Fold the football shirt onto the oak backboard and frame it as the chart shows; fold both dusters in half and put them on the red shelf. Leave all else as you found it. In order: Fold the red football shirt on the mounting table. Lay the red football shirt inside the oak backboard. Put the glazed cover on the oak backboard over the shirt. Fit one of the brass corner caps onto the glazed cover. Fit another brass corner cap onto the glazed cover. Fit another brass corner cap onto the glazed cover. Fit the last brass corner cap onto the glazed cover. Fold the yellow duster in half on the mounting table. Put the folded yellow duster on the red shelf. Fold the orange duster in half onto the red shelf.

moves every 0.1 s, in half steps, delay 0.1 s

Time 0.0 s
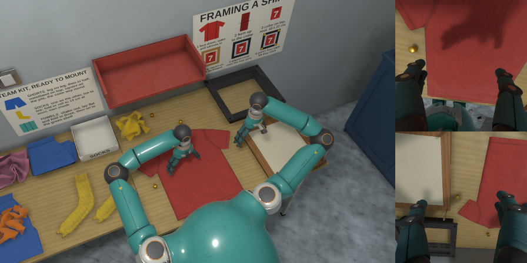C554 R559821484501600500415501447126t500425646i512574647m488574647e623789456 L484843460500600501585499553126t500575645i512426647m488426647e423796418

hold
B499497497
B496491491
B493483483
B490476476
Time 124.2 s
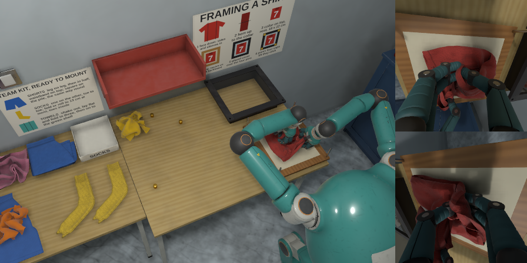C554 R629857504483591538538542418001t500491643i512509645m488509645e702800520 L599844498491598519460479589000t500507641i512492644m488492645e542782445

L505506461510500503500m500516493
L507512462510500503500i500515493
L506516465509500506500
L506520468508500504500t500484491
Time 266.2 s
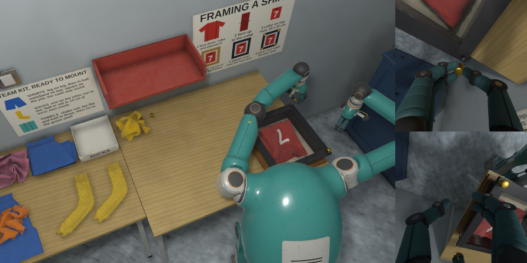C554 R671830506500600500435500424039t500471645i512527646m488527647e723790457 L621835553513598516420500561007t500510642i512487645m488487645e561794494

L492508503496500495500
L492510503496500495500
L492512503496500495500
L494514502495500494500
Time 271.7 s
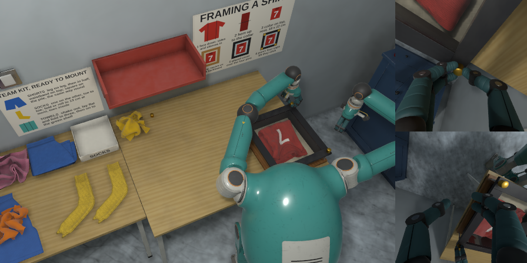C554 R671830506500600500435500424039t500471645i512527646m488527647e723790457 L619844554519597511421509560006t500510642i512487644m488486645e554801497

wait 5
L497500500
hold
L498498501
L500496500
hold
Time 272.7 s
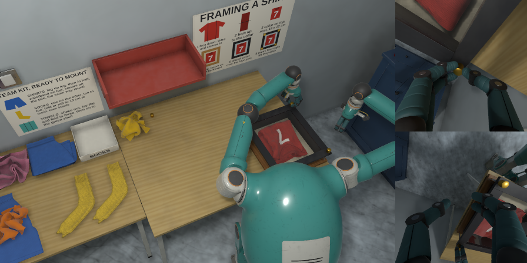C554 R671830506500600500435500424039t500471645i512527646m488527647e723790457 L619844554519598511421509560006t500510642i512487644m488486646e555800497

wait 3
L497496500
hold
hold
L500500500
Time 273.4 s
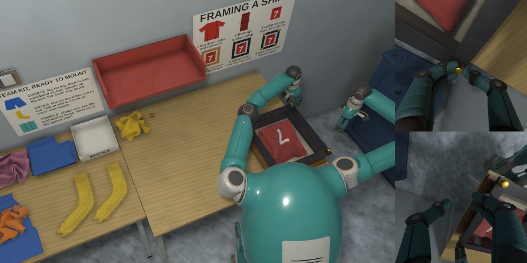C554 R671830506500600500435500424039t500471645i512527646m488527647e723790457 L619844554519598511421508560006t500510642i512487645m488486646e555800497

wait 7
Lt500489494i500510496m500511495
Lt500497499i500503499m500503499
L499498498t500501500i500499500m500499500
Lt500502500i500498500m500498500
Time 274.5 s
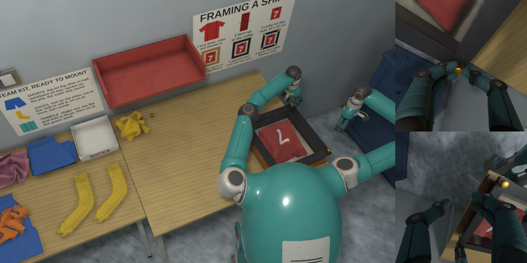C554 R671830506500600500435500424039t500471645i512527646m488527647e723790457 L619844554519598511421509560008t500511643i512486645m488485646e555800497

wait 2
Lt500502500i500497500m500498500
Lm500498499
Lt500502500m500498499
Li500501500m500499500
L500498500t500504501i500498501m500497501
L499486498t500507502i500497501m500496501
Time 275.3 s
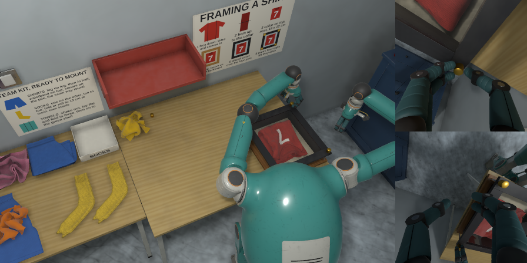C554 R671830506500600500435500424039t500471645i512527646m488527647e723790457 L619843554519598511421509560016t500515643i512482645m488481645e554800497

L496470495t500509502i500494501m500495500
L492460493t500508502i500495501m500496500
L488458491i500496501
L482472489501496502500
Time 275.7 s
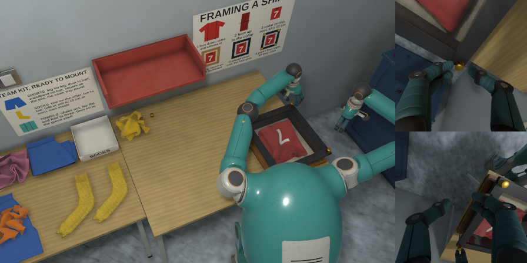C554 R671830506500600500435500424039t500471645i512527646m488527647e723790457 L618838553519598511421509560029t500523645i512478646m488476646e554797497

L476488488501492502500t500502500i500498500m500499500
L468496484501490502500
L460498480501490502500t500501500i500499500
L449498476501490502500
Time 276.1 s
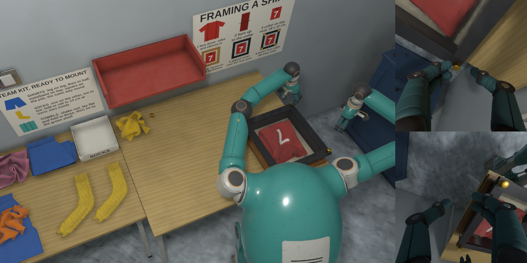C554 R671830506500600500435500424039t500471645i512527646m488527647e723790457 L613834550518598513418507556034t500526645i512475646m488475646e546795498

L441496475500488503500t500501500i500499500m500499500
L433496471501488504500
L425498467501488504500
L415498464501488502500
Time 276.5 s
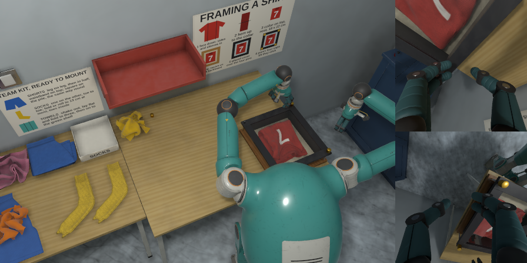C554 R671830506500600500435500424039t500471645i512527646m488527647e723790457 L600833544514598516413505549036t500527645i512474646m488474646e530795499

L409498463501488502500m500499500
L405498461501488504500
L403498461501488504500
L401498462500486503500
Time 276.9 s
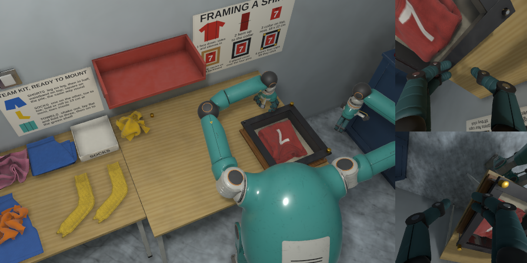C554 R671830506500600500435500424039t500471645i512527646m488527647e723790457 L580833536511598519409503541036t500527645i512474646m488474646e509795495

L402498463500484503500t500501500i500499500
L406500465501484504500
L409504469500482503500
L410508470498480501500
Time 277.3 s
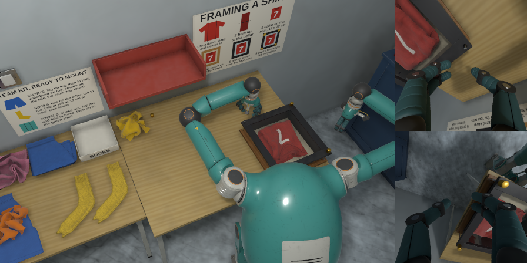C554 R671830506500600500435500424039t500471645i512527646m488527647e723790457 L559833528507598521405500530037t500528645i512473646m488473646e490795486

L408512471498480501500
L407518473498480501500e435498434
L406522475500480500500
L406524475500480500500
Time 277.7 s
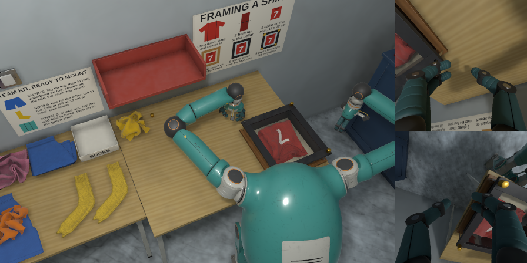C554 R671830506500600500435500424039t500471645i512527646m488527647e723790457 L538836522503598521401500515038t500528645i512473646m488473646e474796472

L406528478498480501500
L408530481498478501500
L410532483500478500500
L411530485500480500500
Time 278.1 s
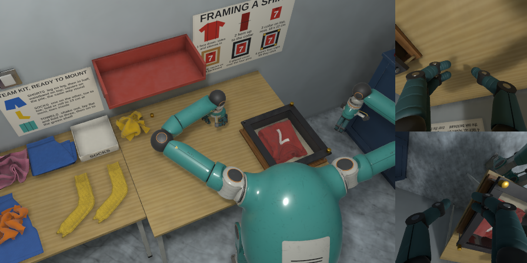C554 R671830506500600500435500424039t500471645i512527646m488527647e723790457 L518842517500598521400500499038t500528645i512473646m488473646e463797456

L412530489500482500500
L414528492498482501500
L417526493498480501500
L420526493500482500500
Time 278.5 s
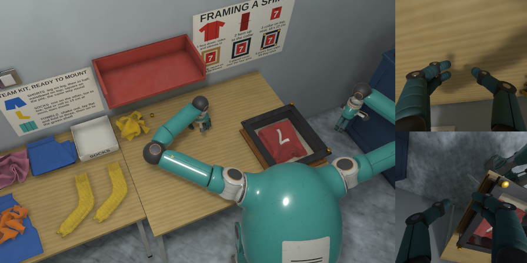C554 R671830506500600500435500424039t500471645i512527646m488527647e723790457 L498848514497598521401500485038t500528645i512473646m488473646e457796442

L420526493501486502500
L418524494501488502500
L418524497500488500500
L420524500500488500500
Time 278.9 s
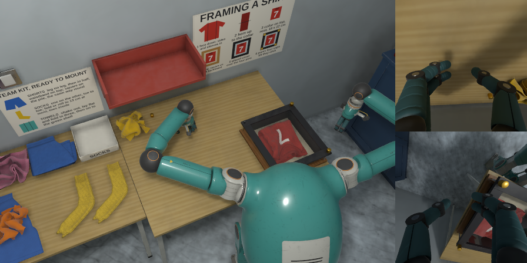C554 R671830506500600500435500424039t500471645i512527646m488527647e723790457 L480854513494598520404500473038t500528645i512473646m488473646e456795432

L426522505500488500500
L436520511500488500500
L444518515500490500500
L456516521500490500500
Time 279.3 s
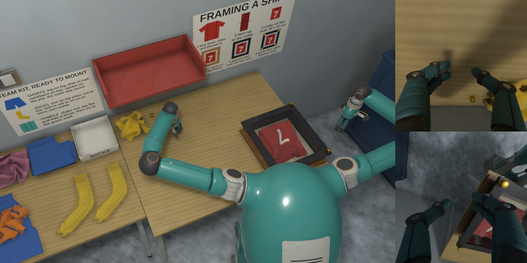C554 R671830506500600500435500424039t500471645i512527646m488527647e723790457 L463859514493598520407500465038t500528645i512473646m488473646e455795430

L464512525501490502500
L470510530
L474508535e504510532
L476506535500500500500
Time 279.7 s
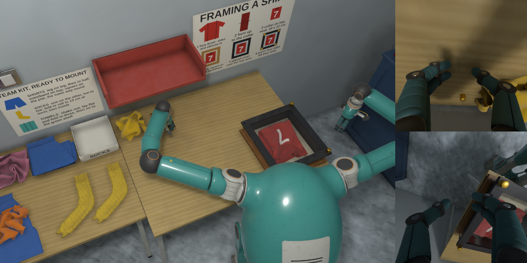C554 R671830506500600500435500424039t500471645i512527646m488527647e723790457 L455861519491598519409500459038t500528645i512473646m488473646e455797434

L476504535
L476506535
L475504536
L478502537
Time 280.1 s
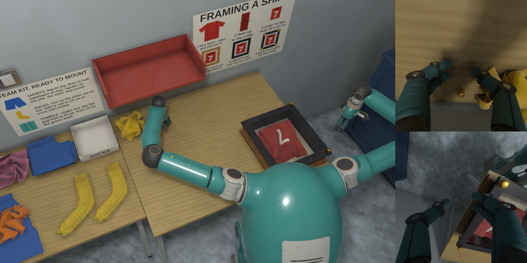C554 R671830506500600500435500424039t500471645i512527646m488527647e723790457 L449863527492598519409500459038t500528645i512473646m488473646e457800442

L478502537
L478504537
L480504533
L489500518
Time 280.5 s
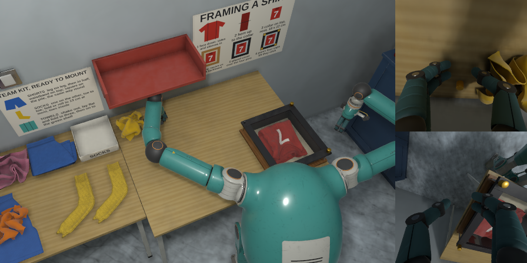C554 R671830506500600500435500424039t500471645i512527646m488527647e723790457 L444863535492598519409500459038t500528645i512473646m488473646e459804450

L496498505
hold
hold
L496502505
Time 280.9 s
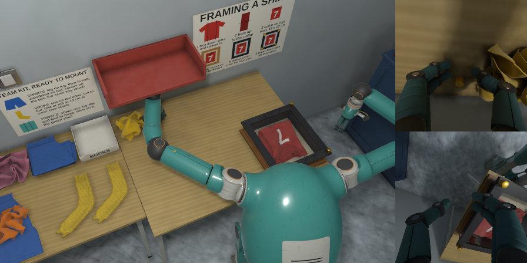C554 R671830506500600500435500424039t500471645i512527646m488527647e723790457 L443863538491598519409500459038t500528645i512473646m488473646e460805453

L493502510
L492502516t500496500i500503500m500502500
L492502519t500498500i500502500
L490502523t500496499i500503499m500503499
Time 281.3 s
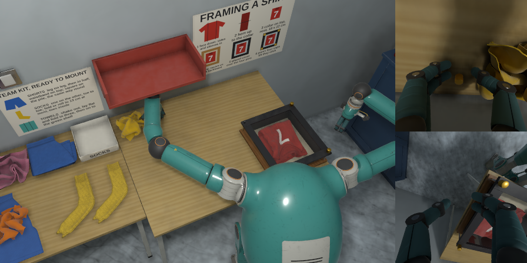C554 R671830506500600500435500424039t500471645i512527646m488527647e723790457 L441864540491598519409500459035t500526645i512474646m488474646e461806455

L489502526t500499500i500501500m500501500
L488502524t500497500i500502500m500501500
L490502520500500500500t500500501i500501501m500501501
L492502516t500498500i500502500m500502500
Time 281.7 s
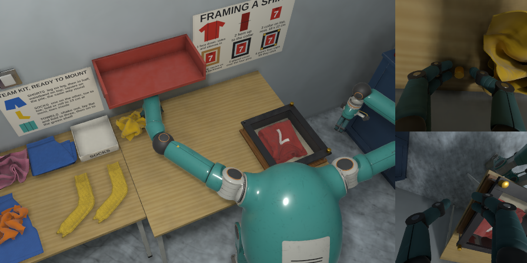C554 R671830506500600500435500424039t500471645i512527646m488527647e723790457 L439864545491598519409500459031t500524645i512476646m488476646e464808462

L494500512t500501500i500500501m500501500
L498500507t500501500i500499500
L500500503i500499500
hold
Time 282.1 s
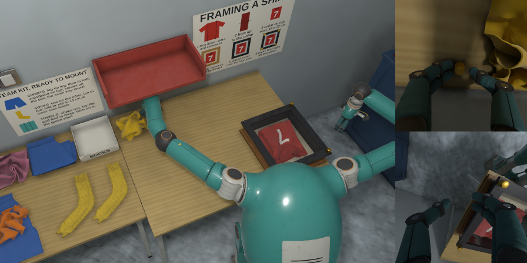C554 R671830506500600500435500424039t500471645i512527646m488527647e723790457 L438864547491598519409500459031t500524645i512477647m488477646e467809466

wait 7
Li500501500
L502500496t500498500i500502500m500501500
L502500493499498498500t500493498i500506498m500505499
Lt500495500i500505500m500504500
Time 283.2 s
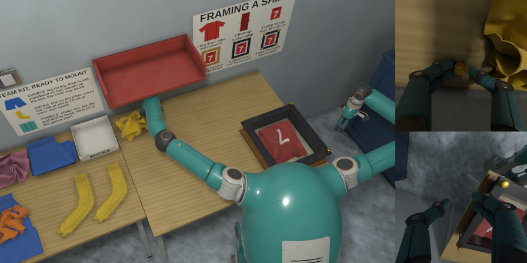C554 R671830506500600500435500424039t500471645i512527646m488527647e723790457 L438864547491598519409500459029t500524645i512477647m488477646e467809465

Lt500496500i500504500m500504500
Lt500498501i500503501m500503501
Lt500500501i500501500m500500501
Lt500492497i500507498m500506498
Lt500498500i500502500m500503500
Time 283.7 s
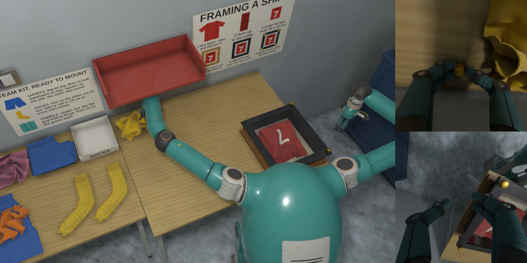C554 R671830506500600500435500424039t500471645i512527646m488527647e723790457 L438864547492598519409500458020t500518645i512482647m488482647e467809465

Lt500495498i500504499m500505498
Lt500490496i500507497m500508497
Lt500482491i500514494m500515494
Lt500487494i500510496m500511496
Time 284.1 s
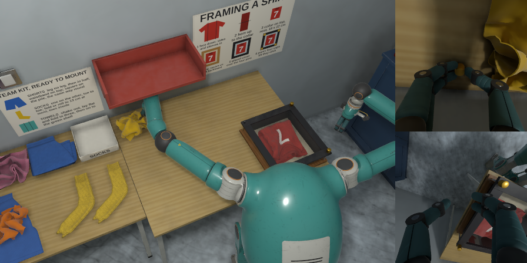C554 R671830506500600500435500424039t500471645i512527646m488527647e723790457 L438864547492598519409500458010t500513644i512487645m488486645e467809465

Lt500488495m500512496
hold
Li500509497
hold
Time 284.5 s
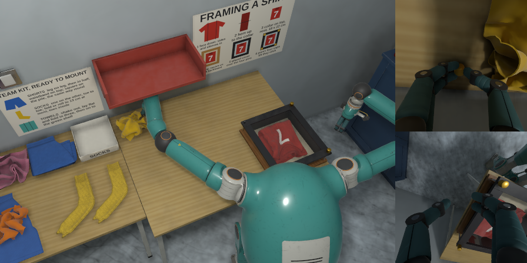C554 R671830506500600500435500424039t500471645i512527646m488527647e723790457 L438864547492598519409500458008t500512643i512488645m488486645e467809465

hold
L509494486
L518490474
L522490466
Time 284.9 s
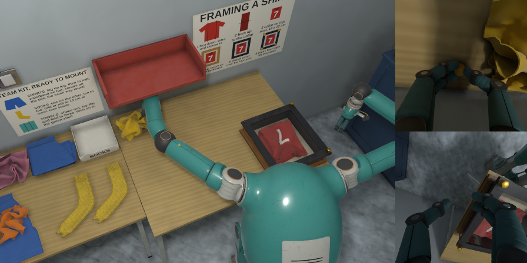C554 R671830506500600500435500424039t500471645i512527646m488527647e723790457 L439864546492598519409500458008t500512643i512489645m488486646e465808463

L525494466500502500500
L526494465500506500500
L531496464500508500500
L537498459500508500500
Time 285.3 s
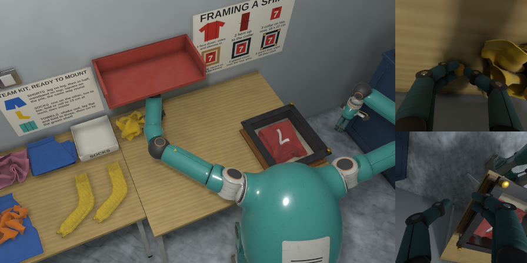C554 R671830506500600500435500424039t500471645i512527646m488527647e723790457 L444862538492598519408500460008t500512643i512489645m488486646e460805453

L543498457500510500500
L546498455500510500500
L550496457499512498500
L554496459497514500500t500487494m500513495
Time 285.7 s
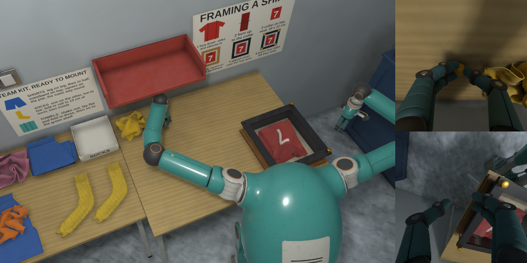C554 R671830506500600500435500424039t500471645i512527646m488527647e723790457 L453862529492598520406499466008t500512643i512489645m488486646e457801443

L558494461500518500500
L566486468500524500500
L574478475499528498500
L581472481499530498500
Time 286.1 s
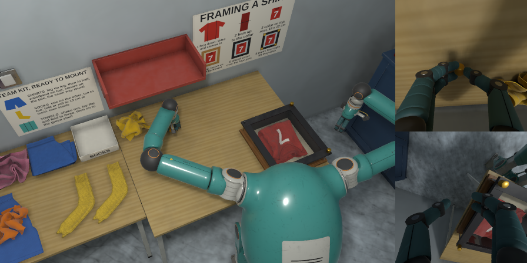C554 R671830506500600500435500424039t500471645i512527646m488527647e723790457 L467860521495598521402499480008t500512643i512489645m488487646e456798436

L588466487500532500500
L593462490500534500500
L595460493499534498500e508494527
L593462497499532498500
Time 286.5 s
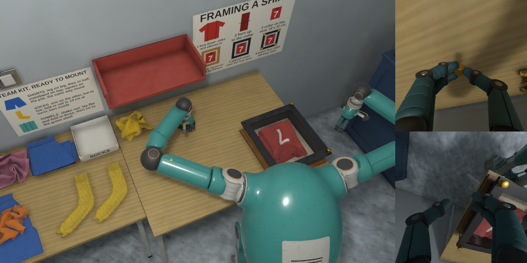C554 R671830506500600500435500424039t500471645i512527646m488527647e723790457 L486853517500598521400499504008t500512643i512489645m488487646e456797437

L592462499500532500500
L589460498500532500500
L586460501499530498500
L584462505499528498500
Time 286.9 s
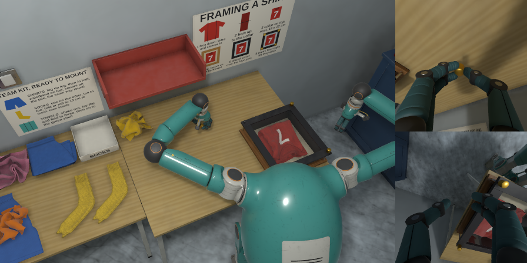C554 R671830506500600500435500424039t500471645i512527646m488527647e723790457 L506844517505598520404499528008t500512643i512489645m488487646e459796446

L580464507500526500500
L579470508500526500500e531492557
L574478509499526498500
L570488510499524498500
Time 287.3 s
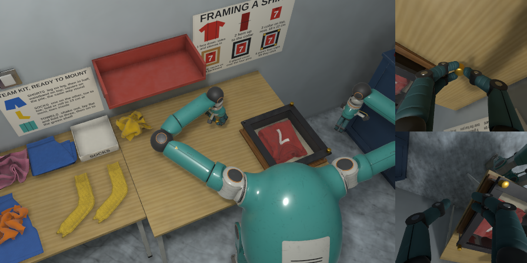C554 R671830506500600500435500424039t500471645i512527646m488527647e723790457 L525837518509598519412499547008t500512643i512489645m488487646e465796459

L566496511500522500500
L561496511502520499500
L556496511502520499500
L550498510500518500500
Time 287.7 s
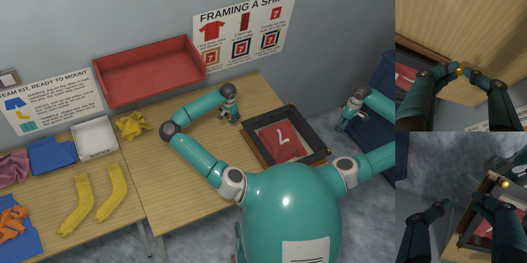C554 R671830506500600500435500424039t500471645i512527646m488527647e723790457 L540835520512598517421499562008t500512643i512489645m488487646e472796470

L548500511500516500500
L544500512500516500500
L541498511502514499500
L540498510500514497500
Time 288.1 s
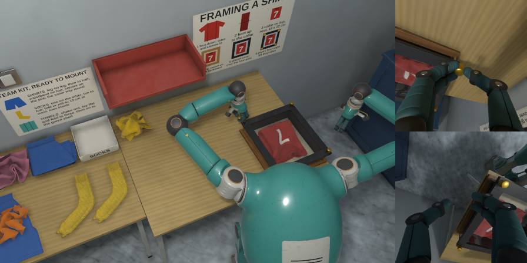C554 R671830506500600500435500424039t500471645i512527646m488527647e723790457 L550835522514598515430499572008t500512643i512489645m488487646e480797478

L536500508499512498500
L521500504500506500500
hold
hold
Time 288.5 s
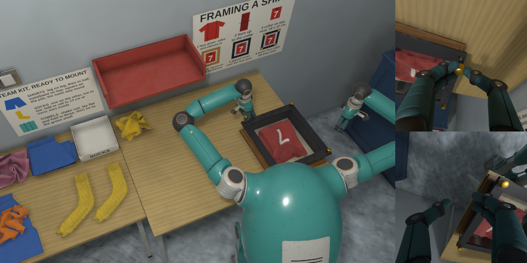C554 R671830506500600500435500424039t500471645i512527646m488527647e723790457 L558834524516598513436500577008t500512643i512489645m488487646e485797482

hold
hold
L498504501499502498500
L498508501496502498500
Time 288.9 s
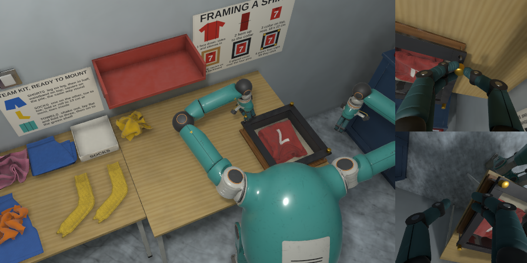C554 R671830506500600500435500424039t500471645i512527646m488527647e723790457 L557835524516598514436500577008t500512643i512489645m488487646e485797482

L498510501496500498500
L498514501495498496500
L498516501495500496500
L498516501493500498500
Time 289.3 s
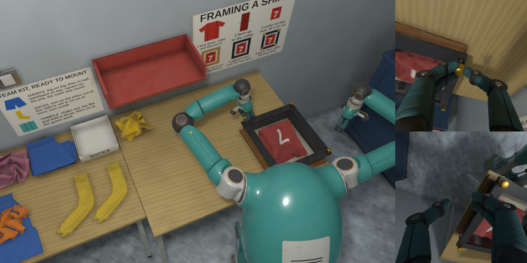C554 R671830506500600500435500424039t500471645i512527646m488527647e723790457 L557837524518598510437504577008t500512643i512489645m488487646e484799482

L498516501495500496500
L498514501
L500512500
L500510500498500501500
